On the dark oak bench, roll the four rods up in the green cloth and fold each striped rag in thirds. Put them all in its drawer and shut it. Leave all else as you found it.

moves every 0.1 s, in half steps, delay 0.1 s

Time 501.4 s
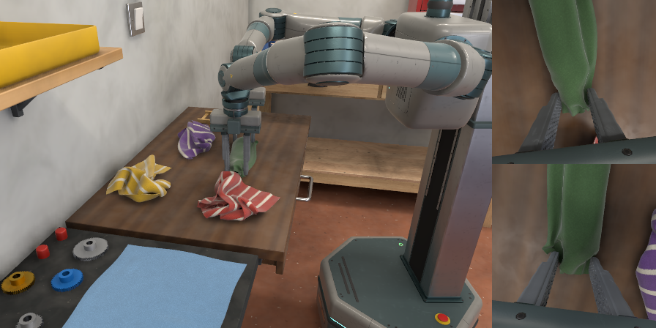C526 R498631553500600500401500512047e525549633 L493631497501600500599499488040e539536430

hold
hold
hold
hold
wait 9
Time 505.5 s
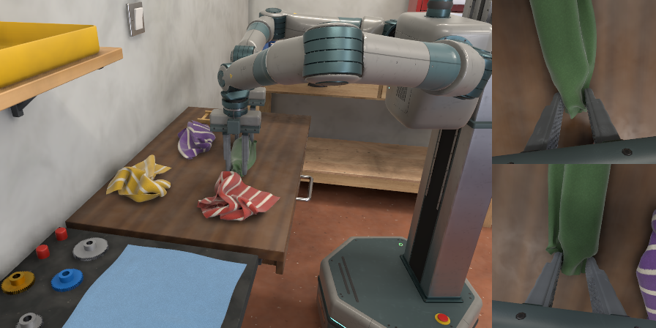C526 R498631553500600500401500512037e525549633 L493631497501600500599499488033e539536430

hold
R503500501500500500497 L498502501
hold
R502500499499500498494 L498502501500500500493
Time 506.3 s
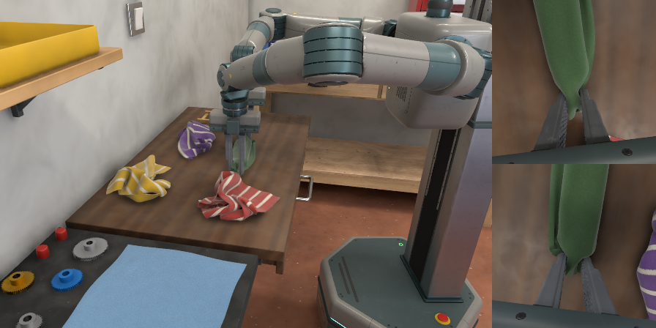C526 R498631553500600500401500512023e525549633 L493631497501600500599499488019e539536431

hold
R504500500500500500497 L498502501
hold
R502500499500500500495 L500502500500500500494
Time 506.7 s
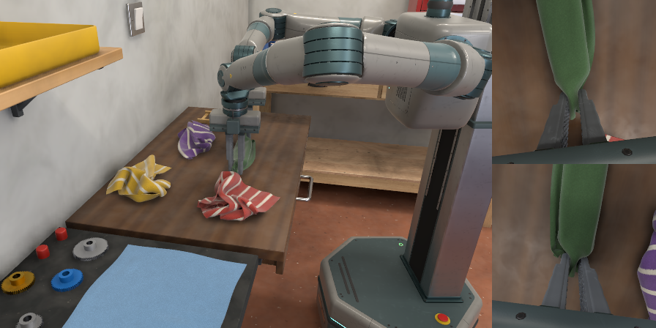C526 R499631553500600500401500512014e525549633 L493631497501600500599499488015e539536431

L500502500
R503500501500500500497
hold
L500502500498500501494
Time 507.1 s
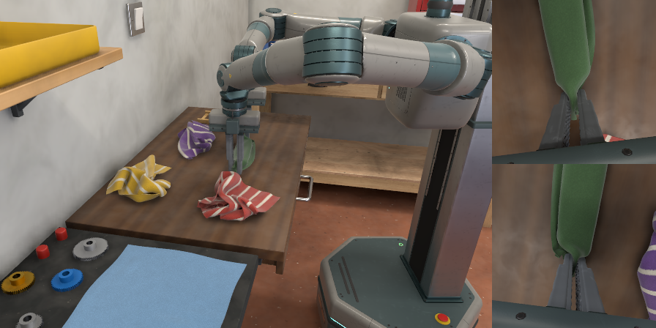C526 R499630553500600500401500512006e525549633 L493631497501600500599499488012e539536431

hold
L500502500500500500495
L500502500501500502495
hold
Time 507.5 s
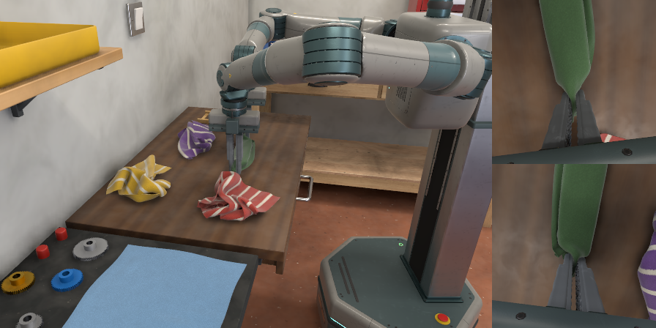C526 R499630553500600500401500512006e525549633 L492631497501600500599499488007e538536431

R503500501500500500490
hold
hold
hold
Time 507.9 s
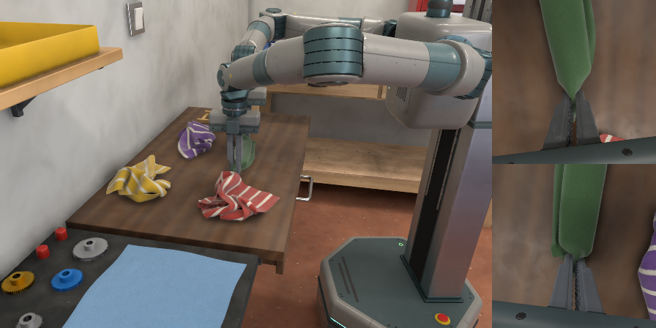C526 R499630553500600500401500512005e525549633 L492631497500600500599500488007e539536431

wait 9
R503498501 L503498501
R504494500 L504494500
R506488500 L506488500
R509482501 L506484500
R511478500 L508478499
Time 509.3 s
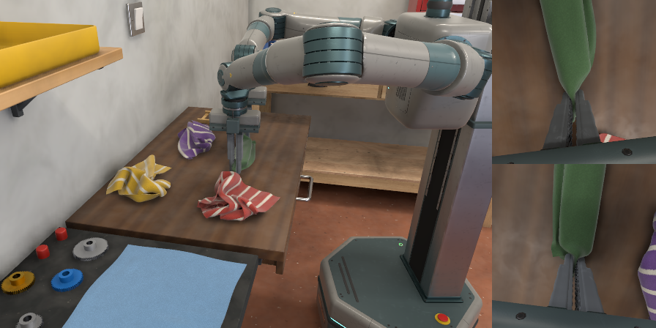C526 R499630553500600500401500512005e525549633 L493630497500600500599500488006e539536430

R513476499 L508476499
R513476499 L508474499
R513474499 L508472499
R511474500 L508474499e502486504
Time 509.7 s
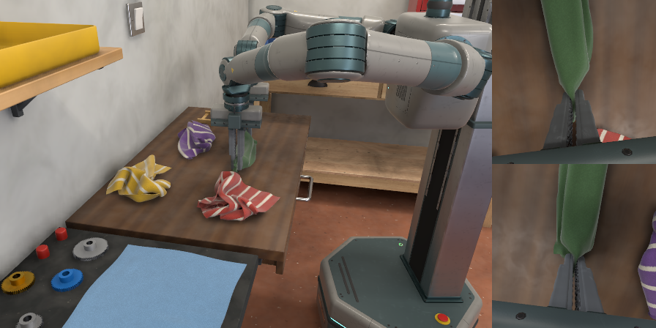C526 R501626553500600500401500512005e525546633 L494626497500600500599500488006e540533429

R510476498 L506476500
R508478499 L506480500500500500490
R509482501 L506482500
hold
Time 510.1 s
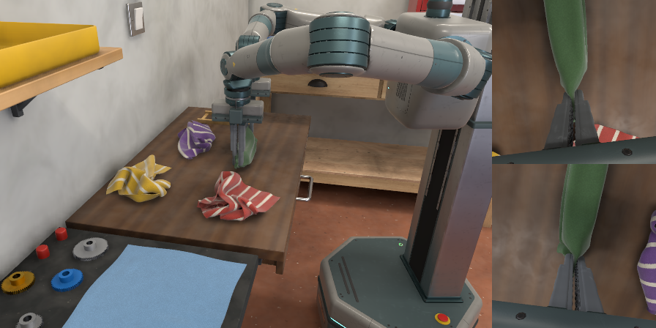C526 R502623552500600500401500512005e525544633 L494623496500600500599500488004e541531429

hold
R503496501 L503496501
hold
hold
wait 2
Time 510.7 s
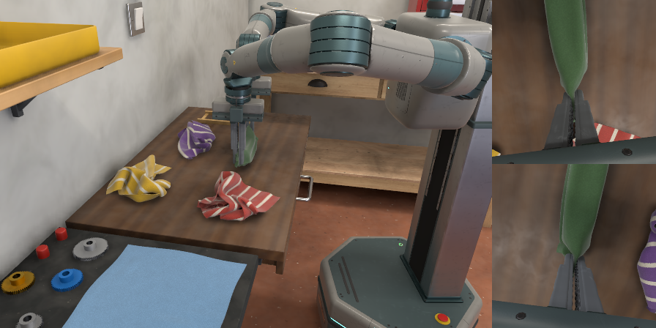C526 R502622552500600500401500512005e525544633 L495622496500600500599500488004e541531429

R507496512 L506496510
R512496523 L512496523
R517496536500502500500 L516494537500502500500
R520496548 L518494549
R526494556500504500500e519492551 L522494558
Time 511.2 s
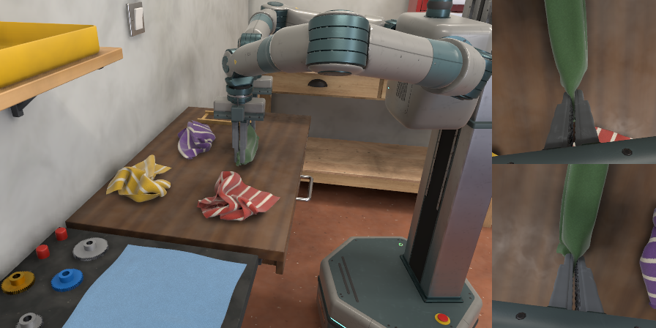C526 R504622555500600500401500512005e526544636 L496622499500600500599500488004e540531430

R529494564 L525494565500502500500e476492547
R532494571500504500500 L528492573500504500500e475488554
R534494577 L531492578e473490559
R537494582499504498500 L533492584500504500500e473496559
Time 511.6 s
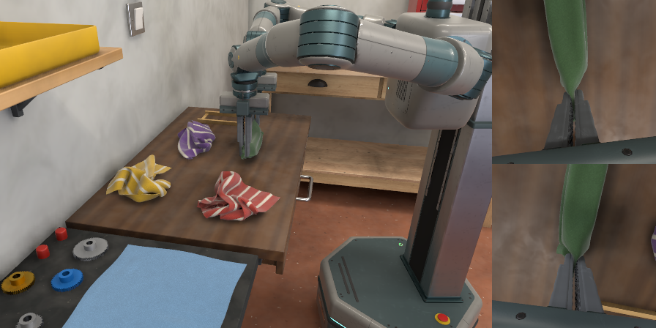C526 R508621566500600500401500514005e531542649 L500622511500600500599500486004e536528439

R537492584 L534492586500504500500e473494565
R538492586500504500500 L535492587502504499500e474496567
R541492587502504499500 L535492587502504499500e476494571
R541492587502504499500 L536492587502504499500e476498573
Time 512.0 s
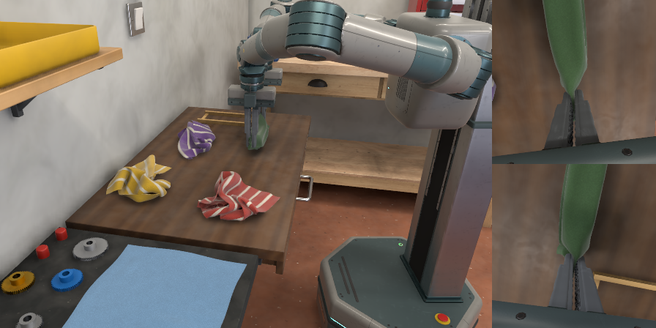C526 R514621580500600500401500516005e539542663 L505621525500600500599500484004e532527450

R540494585502504499500 L536494587500504500500e479496574
R541494582500504500500 L537494584500504500500e481498573
R540494579500504500500 L536494580e484498570
R539494572 L533494573502504499500e487498566
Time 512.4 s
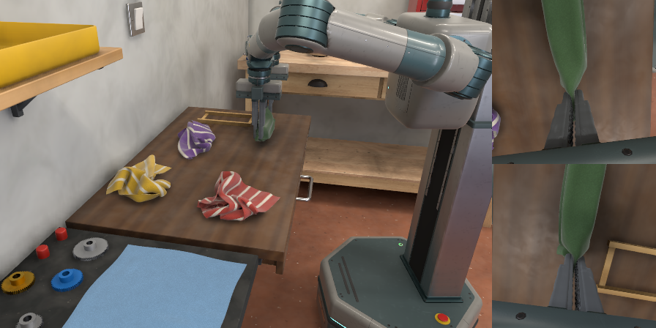C526 R521620595500600500402500518005e549542676 L511620540500600499598499481004e528526463

R539494566 L532494567
R535494557502502499500 L531494559
R532494550 L530494550
R529494538502502499500 L527496539501502502500
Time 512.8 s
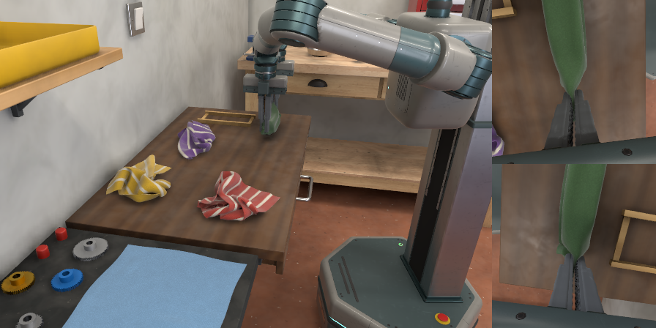C526 R526620606500600500402500520005e558543685 L516620551501600500598499480004e527525472

R527496528 L523496529
R523498519 L521498519
R523500512 L519500514
R521504509 L519506509
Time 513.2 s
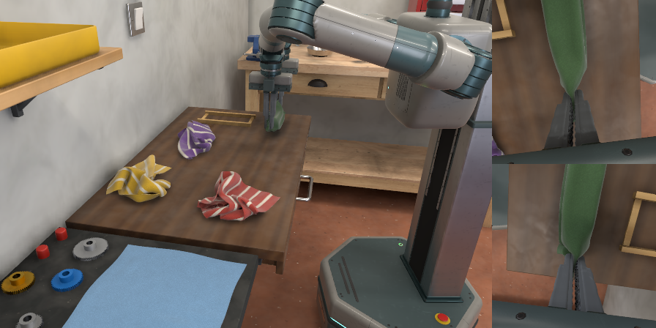C526 R530620611500600500402500520005e562544689 L519620556500600500598500479004e527525476

R520510507 L520510507
R519514505 L519512503
R519514503 L519514503
R518514501 L518514501
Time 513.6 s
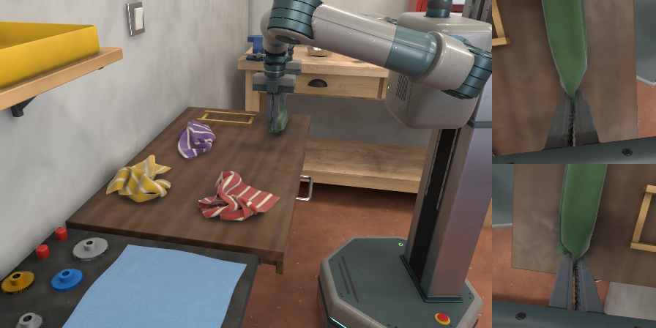C526 R533622612500600500402500520005e564545690 L522622557500600500598500479004e526525477

R517514499 L519516499
R516514497 L518514497
R516514497498502501500 L517514495
R517512495 L517512495
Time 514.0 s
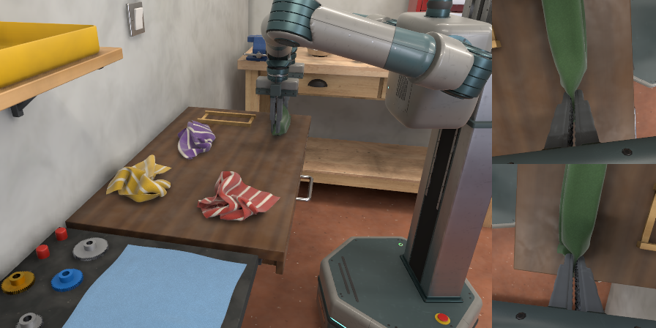C526 R536625612500600501402500520005e565547691 L525625558500600500598500479004e526527478

R517512495 L517514495
R517512495 L517514495e498506501
R517514495 L517514495e498506501
R517512495 L517512495e498506501
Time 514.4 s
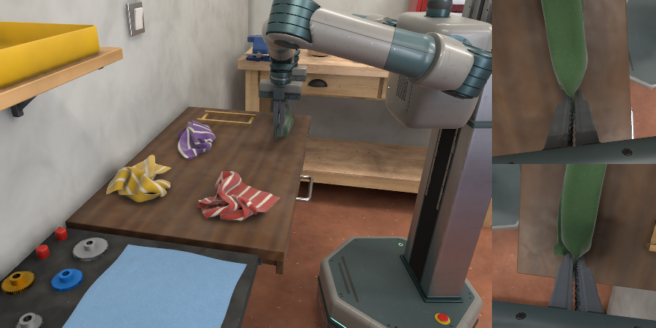C526 R538627612500600500402500521005e565549692 L527627557500600500598500479004e526528478

R516510496 L516512496e498508505
R514508496 L514510496e498508505
R510508498 L512508497e498508505
Le498506501
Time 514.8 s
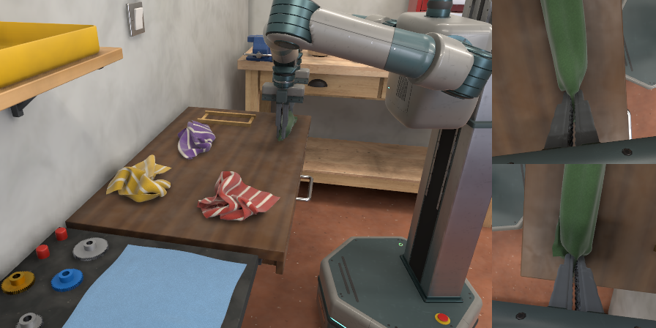C526 R541629611500600500402500521005e565550692 L529629557500600500598500479004e525528479

R506502498
hold
L503502497499500498500
hold
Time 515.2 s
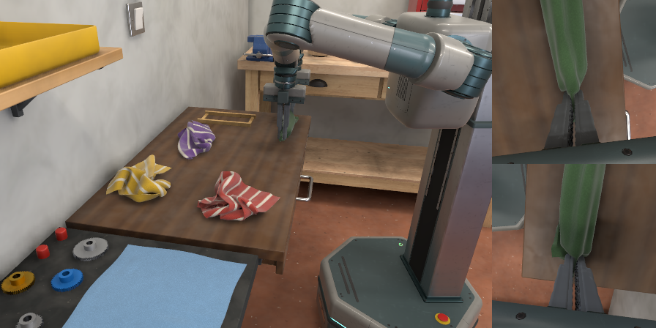C526 R541630611499600500402499521005e565550692 L530629557500600500598500479004e525528479

hold
hold
R503500497501500497510 L501502497500500500510
R503502497502498499505 L501502497500500500505
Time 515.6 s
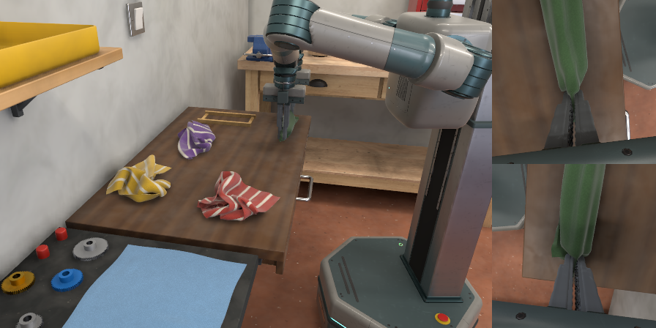C526 R541630611500600500402500521014e565550692 L530630557500600500598500479014e525529478

L501502497
R502498499500500500500 L501498497
R502496499500500500509 L502498499500500500509
R502498499
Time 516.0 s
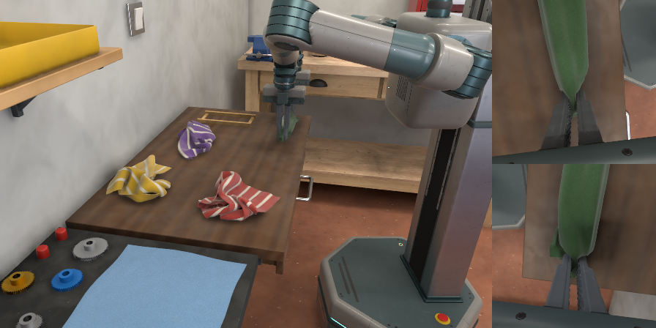C526 R541630611500600500402500521019e565550691 L530630556501600500598499479018e525529478

R501498497500500500509 L502498499500500500510
hold
R501496497
hold
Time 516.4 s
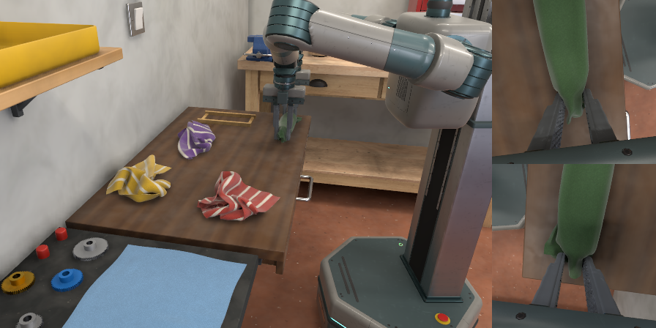C526 R541630611500600500402500521028e565550691 L530630557501600500598499479028e525529479

hold
R502498499
hold
hold
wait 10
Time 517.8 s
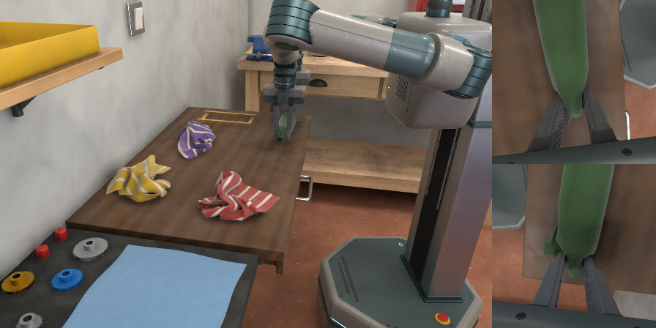C526 R541630611500600500402500521028e565550692 L530630557501600500598499479028e525529478

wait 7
L501496497500500500497
L501496497500500500509
hold
hold
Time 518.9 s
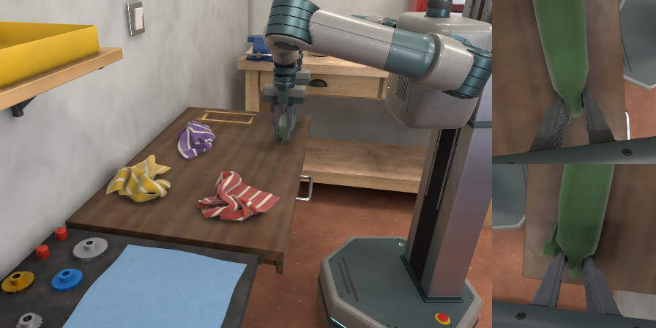C526 R541630611500600500402500521028e565550692 L530630556501600500598499479027e525529478

hold
hold
L504500498
hold
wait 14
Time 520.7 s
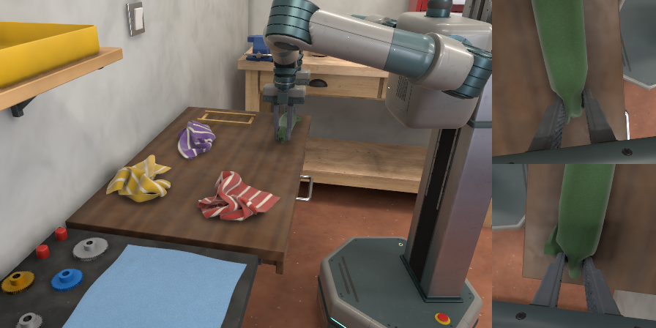C526 R541630611500600500402500521028e565550692 L530630556501600500598499479027e525529478

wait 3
R501498497500500500509 L501498497501500502509
hold
R501496497500500500511 L501496497500500500509
L502496499500500500500
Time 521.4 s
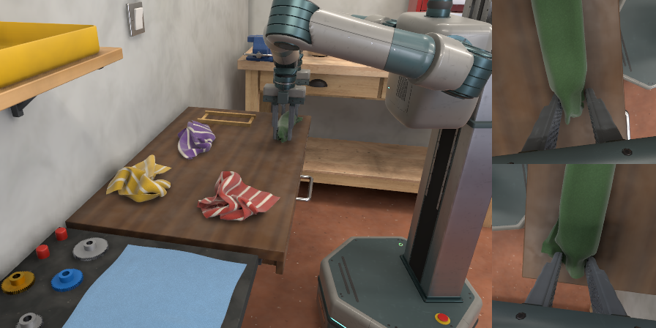C526 R541630611500600500402500521046e565550691 L530630556500600500598500479046e525529478

R502496499
R502490499 L502490499
R502482499 L502482499
R502468499e501480497 L501468497
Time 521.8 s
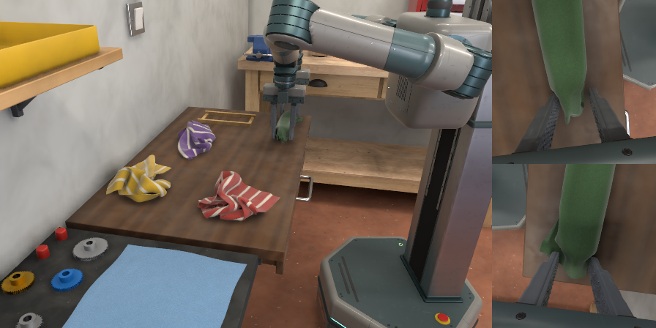C526 R541629611500600500402500521046e565550692 L530629557500600500598500479046e525528478

R504454498e504472500 L501454497
R504444498e504470498 L502444499
R504438498e506468500 L502438499
R501440497 L504442498
